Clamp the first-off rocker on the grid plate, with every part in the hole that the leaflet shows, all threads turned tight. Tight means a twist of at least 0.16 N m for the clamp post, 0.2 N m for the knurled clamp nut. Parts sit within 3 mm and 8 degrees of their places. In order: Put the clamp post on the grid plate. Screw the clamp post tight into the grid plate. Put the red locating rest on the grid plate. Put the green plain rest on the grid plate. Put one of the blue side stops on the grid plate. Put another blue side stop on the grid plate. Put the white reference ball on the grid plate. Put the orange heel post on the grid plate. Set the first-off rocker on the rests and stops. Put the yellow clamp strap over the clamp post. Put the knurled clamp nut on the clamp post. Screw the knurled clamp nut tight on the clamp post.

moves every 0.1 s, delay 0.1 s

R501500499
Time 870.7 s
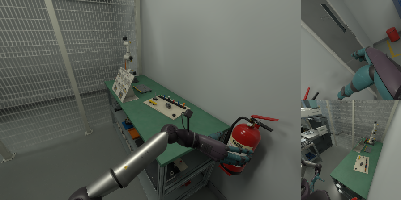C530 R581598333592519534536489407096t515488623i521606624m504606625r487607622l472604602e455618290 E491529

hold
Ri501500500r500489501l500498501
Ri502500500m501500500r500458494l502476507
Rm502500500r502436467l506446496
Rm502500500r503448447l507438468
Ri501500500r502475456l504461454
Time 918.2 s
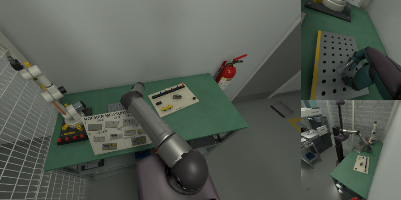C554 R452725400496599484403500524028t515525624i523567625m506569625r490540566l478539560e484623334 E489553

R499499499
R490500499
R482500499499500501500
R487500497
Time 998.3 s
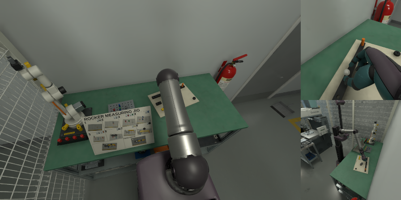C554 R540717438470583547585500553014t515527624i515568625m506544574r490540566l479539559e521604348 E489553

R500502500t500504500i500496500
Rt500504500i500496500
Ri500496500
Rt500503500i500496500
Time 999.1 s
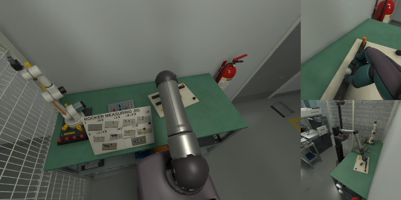C554 R540718439470583547585500553006t515532624i515563625m506544574r490540566l479539559e521605348 E489553

R500498499i502489496m500500497r500500497
R500494499t501512496i502488496m500500497r500500497l501501498
R500488499m500500497l501501498
R497483497m500500497r500500497l500500498
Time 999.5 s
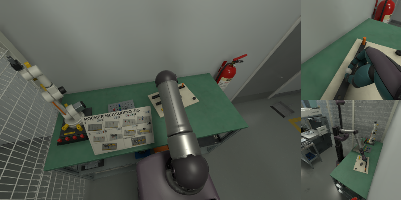C554 R540717439470583547585500553005t515533624i516562625m506544570r490540562l479540556e521604348 E489553

R490480495500499500500m500500497r500500497l500500498
R473483491500496500500
R457489486500491500500m500500497r500501497l500501498
R445494482500485500500
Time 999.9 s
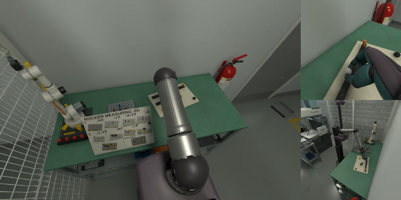C554 R534711437469583546584500555005t515533624i516562625m506544567r490540559l479540553e517597346 E489553

R441496481500481500500m500500497l500501498
R441497481500479500500
R440498482500477501500m500501498r499501499l500501499
R440499482500477501500
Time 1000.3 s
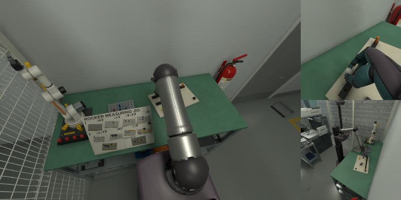C554 R513710431460583538569500572005t515533624i515562625m506544563r490541557l478541551e520592345 E489553

R441498482501477501500
R441498482501477500500r500502499
R441499482500477500500
R440499482500477501500
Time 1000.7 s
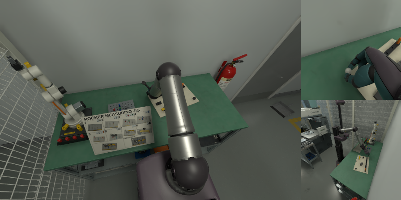C554 R492710424451583526547500588005t515533624i515562625m506545563r490542556l478542551e522592345 E489553

R440499482500477501500
R440499482500477501500
R441499483500477500500
R440499482500477500500
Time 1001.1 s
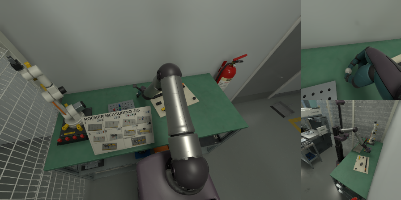C554 R470710417446583512521500598005t515533624i515562625m506545563r490543556l478542551e523595346 E489553

R440499482500478501500
R440498482500478501500
R440499482500478501500
R440498483500477500500
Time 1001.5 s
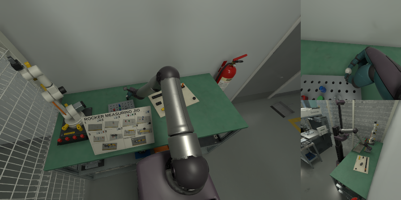C554 R449710411445583497494500600005t515533624i515562625m506545563r490543556l478542551e522601348 E489553

R440499482500478500500
R442501482500483500500
R446503483500488501500
R457505485
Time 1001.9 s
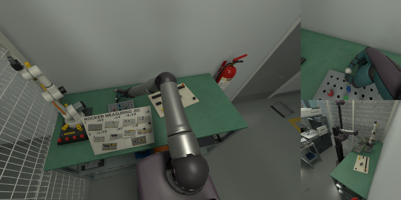C554 R428711404448584483470500595005t515533624i515562625m506545563r490543556l478542551e518610348 E489553

R471506490500497501500
R485504494
hold
hold
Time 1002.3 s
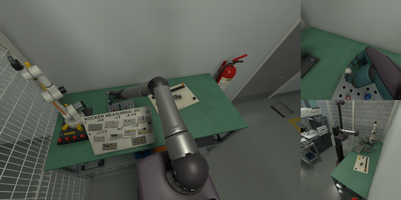C554 R418713401448583481466500594005t515533624i515562625m506545563r490543556l478542551e513614348 E489553

hold
R502502497
R503505496
R503507496
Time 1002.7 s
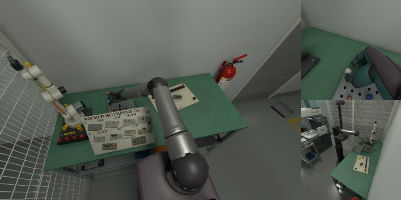C554 R418714400448583481466500594005t515533624i515562625m506545563r490543556l478542551e513614348 E489553

R503507497
hold
hold
hold
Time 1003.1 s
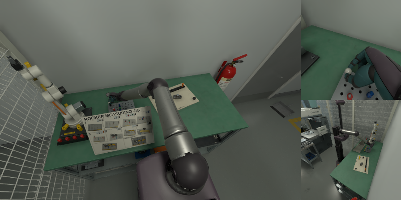C554 R419716400448583481466500594005t515533624i515562625m506545563r490543556l478542551e513616348 E489553

R501499499
hold
R501500499
R501503499
R501507499t501509498i501491498
R501506499t500503499i500497499
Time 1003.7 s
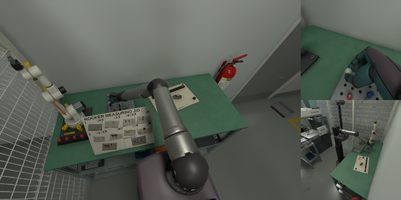C554 R418717400448583481466500594005t515533624i515562625m506545563r490543556l478542551e513617348 E489553

Rt500499500i500501500
R501500499t500497500i500503500
Rt500495500i500505500
Rt500496500
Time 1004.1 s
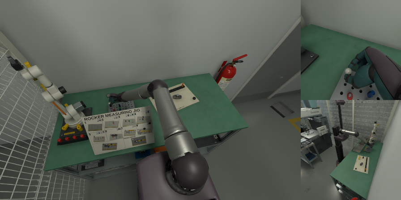C554 R418718400448583481466500594010t515530624i515565625m506545563r490543556l478542551e513618348 E489553

Rt500496500i500502500m500500501r500499501l500500501
Ri500501500m500499505r500498504l500498504
Rt500498500i500501500m500499506l500499503
Rm500500506r500499507l501498505
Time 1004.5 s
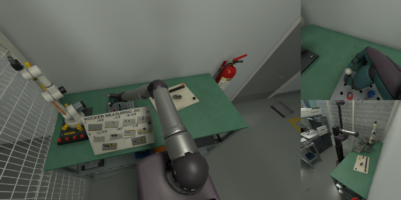C554 R418718400448583481466500594015t515526624i515568625m507544567r490541559l478540554e513618348 E489553

Rm500500504r500499505l500500503
R501498499m500501504r500500504l500500503
Rt500499500m500500502r500500502l500500502
Rm500500502r500500502
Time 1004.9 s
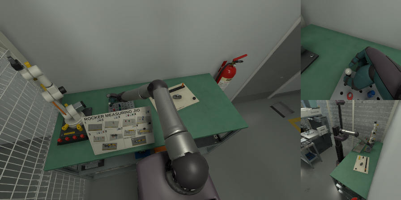C554 R418718400448583481466500594016t515525624i515569625m507544571r490541564l478540558e513618348 E489553

Rm500500502
Rl501500501
Rm500500502r500500501
hold
R502499499l500499501
hold
R502498499
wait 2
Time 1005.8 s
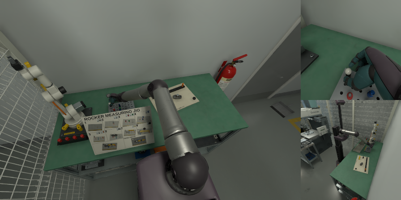C554 R419718399448583481466500594016t515525624i515569625m507544574r490540566l478539560e513618348 E489553

hold
R503489500
R507480501t501498500i500502500
R524478506500502500500
